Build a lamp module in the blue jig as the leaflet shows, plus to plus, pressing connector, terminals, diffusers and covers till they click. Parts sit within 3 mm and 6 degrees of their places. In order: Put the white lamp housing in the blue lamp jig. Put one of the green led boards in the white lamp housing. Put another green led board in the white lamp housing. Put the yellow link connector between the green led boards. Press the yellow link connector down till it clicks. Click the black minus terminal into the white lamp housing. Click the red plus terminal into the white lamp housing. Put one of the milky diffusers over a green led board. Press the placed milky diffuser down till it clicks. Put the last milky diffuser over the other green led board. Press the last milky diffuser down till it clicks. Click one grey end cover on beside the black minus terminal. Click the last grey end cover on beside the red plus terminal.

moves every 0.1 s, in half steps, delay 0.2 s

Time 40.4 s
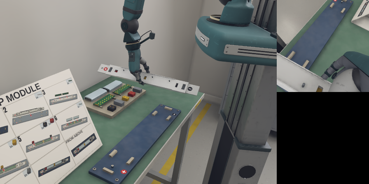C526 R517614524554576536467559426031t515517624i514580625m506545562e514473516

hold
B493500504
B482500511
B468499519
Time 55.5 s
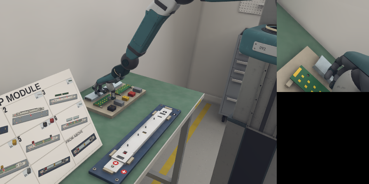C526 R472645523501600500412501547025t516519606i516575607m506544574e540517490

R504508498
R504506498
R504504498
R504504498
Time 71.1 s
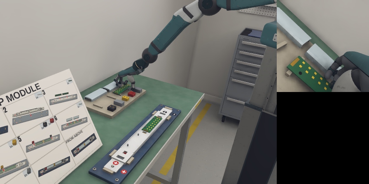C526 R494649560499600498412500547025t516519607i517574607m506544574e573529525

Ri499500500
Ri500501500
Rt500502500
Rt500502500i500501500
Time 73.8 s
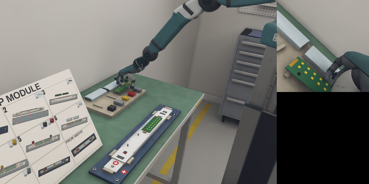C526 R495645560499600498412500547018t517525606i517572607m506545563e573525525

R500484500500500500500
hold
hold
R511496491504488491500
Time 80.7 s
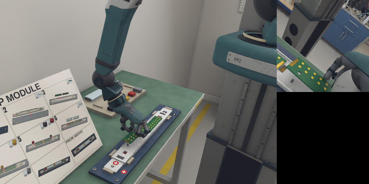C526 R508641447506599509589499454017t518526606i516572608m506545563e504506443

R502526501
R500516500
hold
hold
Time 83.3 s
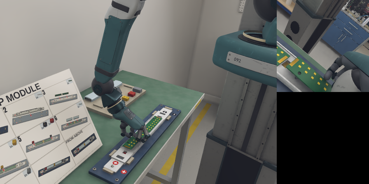C526 R508646447507599507589497454018t517526606i517572607m506545563e504512444

R500508500
R500508500
R500508500
hold
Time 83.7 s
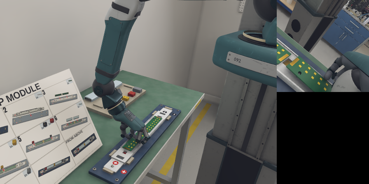C526 R508648447506600508589498454018t517526606i517572607m506545563e504512444

hold
hold
Rt500505498i501494498
Rt500500499i500499500
Rt500498500i500502500
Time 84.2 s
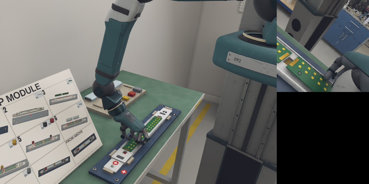C526 R508649447506600508589498454018t517526606i517572607m506545563e504513444

Rt500497500i500503500
hold
Ri500501500
hold
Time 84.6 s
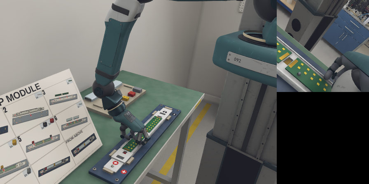C526 R508649447506600508589498454021t517524606i517574607m506545563e504513444

hold
R500496500
R500486500
R500472500t500498500m500499504
R500456500t500497500m500498507
R500446500t499497500m500498507
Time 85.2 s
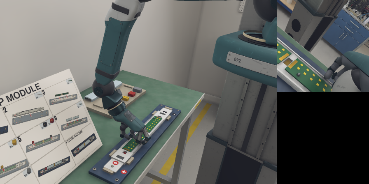C526 R508648447506600508589498454022t517523606i517575607m506545563e504512444

R500448500m500500506
R503462500m500501505
R503482500
R500496500
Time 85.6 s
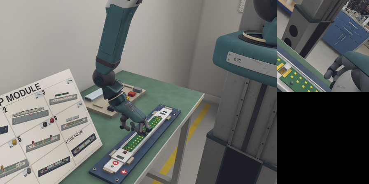C526 R508638447506600508589499454024t517520606i517575607m506543571e504503444

hold
hold
Rt500499501i499501502
Rt501495508i498507510
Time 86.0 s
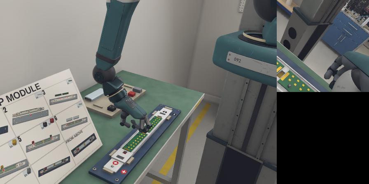C526 R508636447506600508589498454025t516520606i517575607m506544574e504500443

Rt503485516i498519516
Rt500475516i500524514
Rt499475508i501518506
Rt498484501i501511499
Rt498492499i500505499
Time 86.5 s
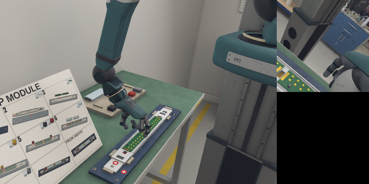C526 R508636447506600508589498454050t518505622i514595624m506544574e504501443

hold
hold
hold
hold
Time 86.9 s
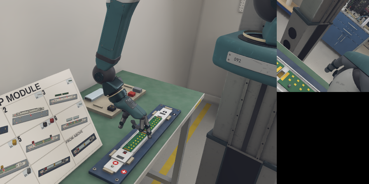C526 R508636447506600508589498454072t515488623i515606624m506544574e504501443

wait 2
R500498503502502501500t500503501i500497501
R500498514508512503500t500517502i500483502
R499498529517526507500t500516501
R497498542526540511500t500512500i500487500
R496496551531550512500t500509499i500490499
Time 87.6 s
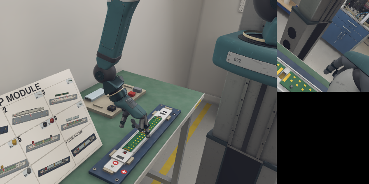C526 R508636449505599511586501450057t515497625i515595626m506544574e505500444

R495496555532554513500t500513500i500489500
R492496556533556516500t500514500i500487500
R492498553530556517500t500503500i500498500
R492498553528556515500t500507499i501492499m500500499
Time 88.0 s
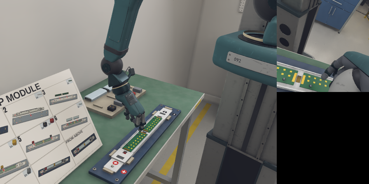C526 R507635461504595531563522425035t515512624i515580625m506544574e508496451

R489500553527556517500t500502500i500497500m500500501
R489500553526556519500t500503500
R489500553526558519500t500502500i500498500m500500501
R488500555523558519500t501511498i501489498m500500497
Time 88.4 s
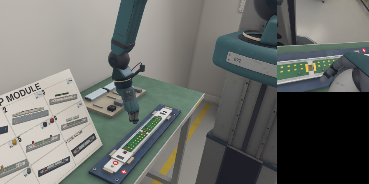C526 R505635473509588547526544414025t515518624i515573625m506544574e512493457

R488500555522558521500t500503500i500497500m500500499
R488502558521558522500t500499501i500503501m500500501
R489502556518558523500i499506501m500500502
R489502556517558524500
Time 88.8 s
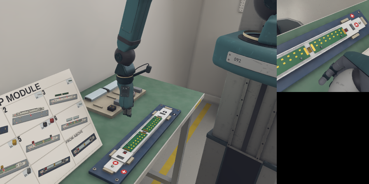C526 R503634484519581555483558420017t516524624i516568625m506544573e516492462

R488502558516558526500t500499500
R488502558514558525500
R488502558513556527500
R490502559512556528500
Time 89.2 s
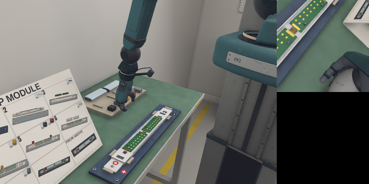C526 R501635496529579554444560443023t515521625i515573625m506544574e520492468

R491504557511556530500
R492504559509556531500
R492504559508556533500
R493504561509556536500
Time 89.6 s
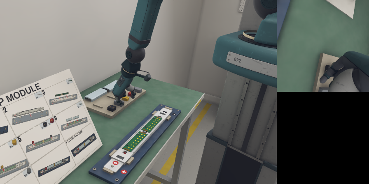C526 R499636508534581547416549476023t515520625i515573625m506544574e524494473

R495506563508554537500
R496508561505552538500
R497506562504550540500
R500508559502548538500
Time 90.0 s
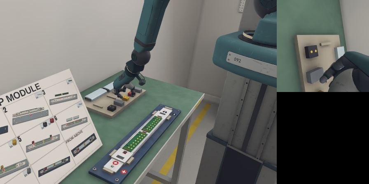C526 R498637521529588538404526515023t515520625i515573625m506544574e528498478

R499506549501538533500
R500506534503528524500
R502502518502514514500
hold
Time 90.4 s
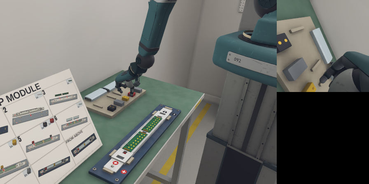C526 R497638531518593532410502544023t515520625i515573625m506544574e532504482

hold
R500500500
R500502500
R498516499
R500530497
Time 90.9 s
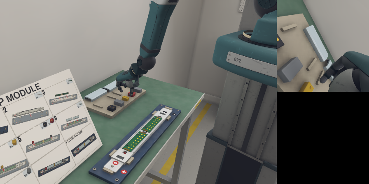C526 R497639533516594532412499548023t515520625i515573625m506544574e533505483

R500536497
R501530498
R501518498
hold
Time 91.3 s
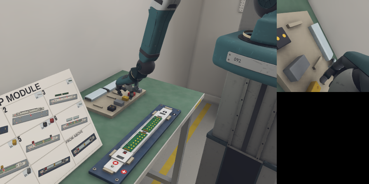C526 R497644533516594532412499548023t515520625i515573625m506544574e533510483

hold
Rt500506500i500495500
hold
Rt500506500i500495500
Rt500505500i500495500
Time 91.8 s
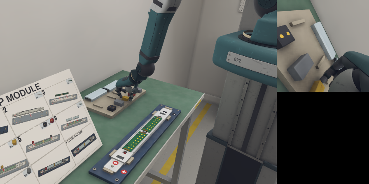C526 R497646533516594532412499548021t515521625i515572625m506544574e533512483

Rt500501500i500499500
Rt500507498i501493498m500500498
Rt501514496i502486496m500500497
Rt501518494i502482494m500500497
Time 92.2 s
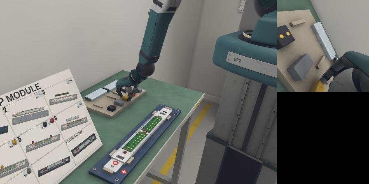C526 R497646533516594532412499548015t515526625i515568626m506544574e533512483

Ri502483495m500500497
Rt501518495i502482495m500500497
Ri503482495m500500497
Rm500500497
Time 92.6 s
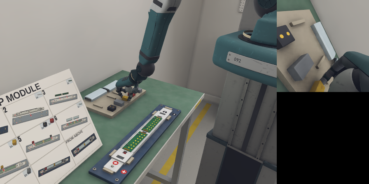C526 R497646533516594532412499548013t515528624i515567625m506544571e533512483

hold
R500498500m500500497
R500486500
R500470500m500500497
R502446497
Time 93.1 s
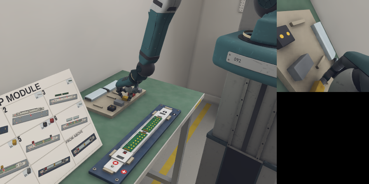C526 R497646533516594532412499548013t515528624i515567625m507544567e533512483

R509432487
R529444459m500501498
R552470431
R565490416
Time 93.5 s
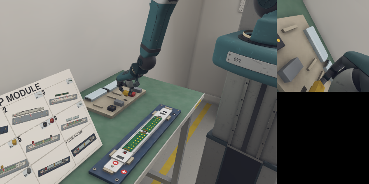C526 R497636531515593532412498547013t515528624i515567625m507544564e533502482

R567500413
R568504411
R566504412
R566506412
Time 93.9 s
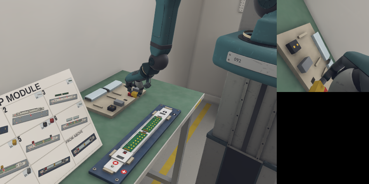C526 R511632514515593532412498547013t515528624i515567625m507545562e534494481

R567506413
R566506415
R564504418
R552504431
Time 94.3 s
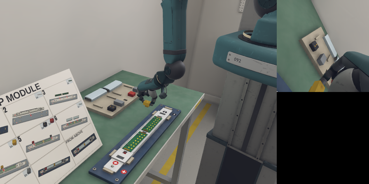C526 R522633498515594532412498547013t515528624i515567625m507545562e533496481

R538502451
R520502475
hold
hold
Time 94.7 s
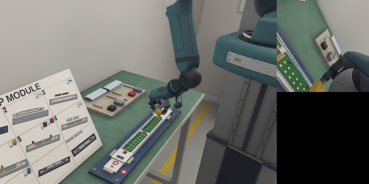C526 R533633484515594532412498547013t515528624i515567625m507545562e533501482

hold
R500500500 B504500500
B517500500
B533500500
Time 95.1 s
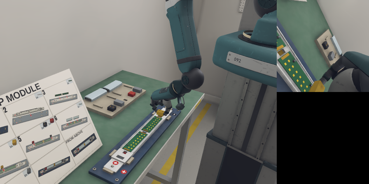C526 R534634483516594532412499547013t515528624i515567625m507545562e533501482

B545500500
B549500500
B544500500
B531500499
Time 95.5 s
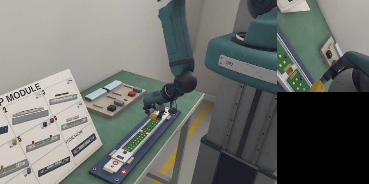C526 R525634472516594532412499547013t515528624i515567625m507545562e525501474

hold
hold
hold
R500500500
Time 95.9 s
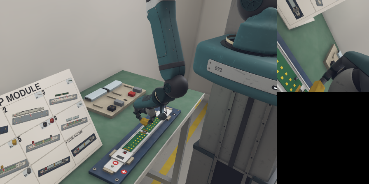C526 R518634464516593532412499548013t515528624i515567625m507545562e517501464

hold
hold
hold
hold
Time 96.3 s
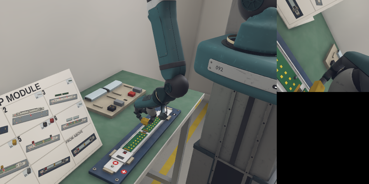C526 R518634464516594532412499548013t515528624i515567625m507545562e517501464

hold
R498502499
R500518500
R500534500
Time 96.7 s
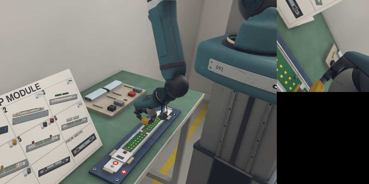C526 R518634464516594532412499548013t515528624i515567625m507545562e517501464

R500536500
R500530497
R501518498
hold
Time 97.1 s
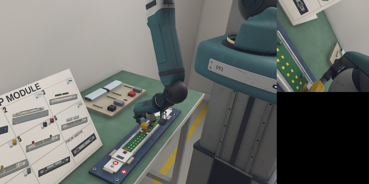C526 R518640465516594532412499548013t515528624i515567625m507545562e517507464

hold
hold
R498502499497502500500
R498506499
R500510500
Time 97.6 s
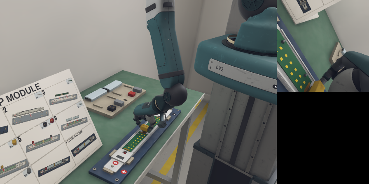C526 R518641464516594532412499548013t515528624i515567625m507545562e517509465

R501510498
R500510500
R500512500
hold
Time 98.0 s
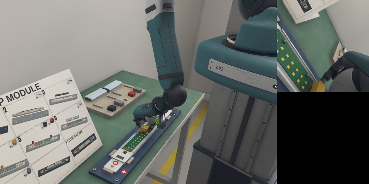C526 R518642464516594531412499548013t514528624i515567625m507545562e516510465

Rt504517495
R500508500
hold
Rt505521494i504479493m500500501
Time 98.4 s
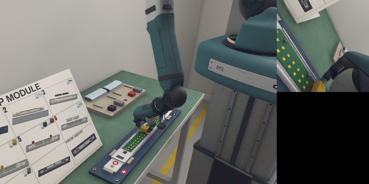C526 R518643464516594531412499548013t514528624i515567625m507545562e516511465

R500504500t506532488i506468487
R500500500t504526491i504474490
R500500500t501509498i501491498m500500499
Rt499499500i500501500
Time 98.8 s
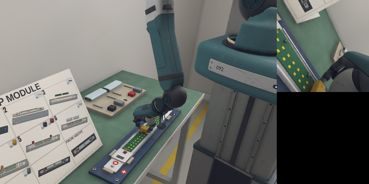C526 R518643464516594531412499548013t514528624i515567625m507545563e516511464

Rt499497500i500504500
Rt500497500
hold
R500498500i500499500
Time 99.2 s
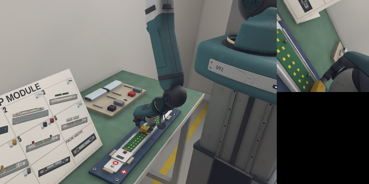C526 R518643464516594530412499548017t514526624i515570625m507545562e516511464

R500490500t500499500i501500500m500499505
R500482500t501505500i500496500m500499512
R500478500
R500482500i500496500
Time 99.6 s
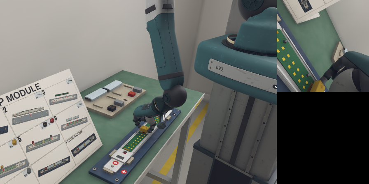C526 R518642464516594530412499548018t514524624i515570625m507544563e516510464

R499488502t500503500i500496500
R500496500t500502500i500496500
Rt502511497i502489497m500500499
Rt500503500i500496500m500500501
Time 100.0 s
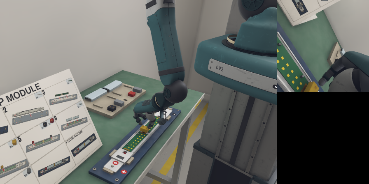C526 R518639464516594530412499548010t515529624i515566625m507544574e517506464

Rt500503499i500497499m499500500
Rt501512496i502488496m500500498
Rt500501500i500498500m499500500
Rt501511496i502490496m500500498
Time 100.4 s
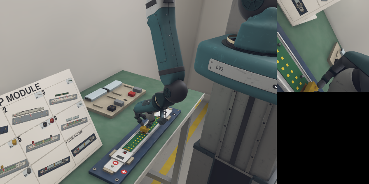C526 R518639464516594530412499548002t515535623i516559624m506544574e517506464

Rt500494502i499506502m500500501
Rt500504499i500497499m500500499
R500504500t499496503i499504503m500500502
R500510500t499496502i499504502
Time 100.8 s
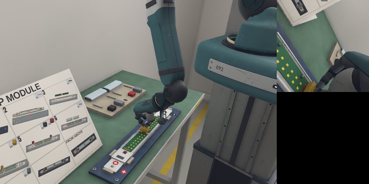C526 R518639464516594530412499548000t516541622i517553623m506544572e517506464

R500512500t501506498i501495498m500499500
R500514500t502514495i502488495m500500497
R500518500t502515495i502487495
R501520498t502517493i503483493m500500497
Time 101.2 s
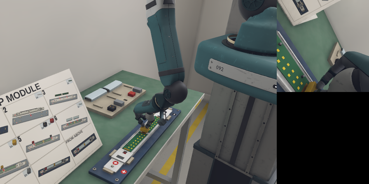C526 R518639464515594531412499548000t515541623i516554624m506543574e516507464

R501520498t503518492i504482492m500500497
R502522497t503517493i503484493m500500497
R502522497t502515494i502487494m500500497
R502520497t503513495i502489495m500500497
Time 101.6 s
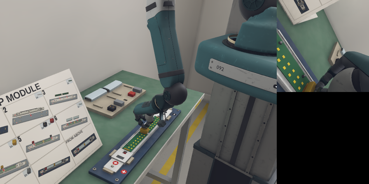C526 R518641465515594531413498548000t515543622i517552623m506544570e516509464

R502514497t503510496i502491496m500500497
R502504497t502509497i501492497
R502492497t502502499i501499499m500500501
R501480498t501488501i499511501m500501504
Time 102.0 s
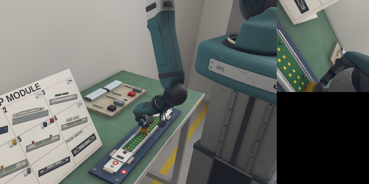C526 R518641465515594531413498548000t514543622i517552623m506544566e516509464

R500474500t500479502i498519502m500500504
R500476500t500480502i498518502
R500486500t500487501i499511501m500500502
Rm500500502
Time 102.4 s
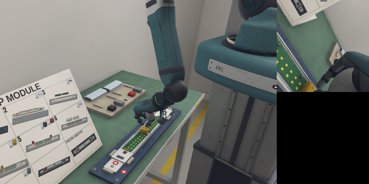C526 R518637464516594530412499548011t515529624i516566625m506544569e517504464

Rm500500502
Rm500500502
R498500503m500500502
R482498522m500500502
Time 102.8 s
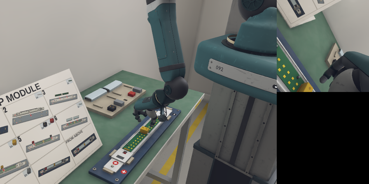C526 R518636464516594530412499548023t515521624i515573625m506544572e517503464

R465498542
R447496563m500500501
R435496577
R428494584
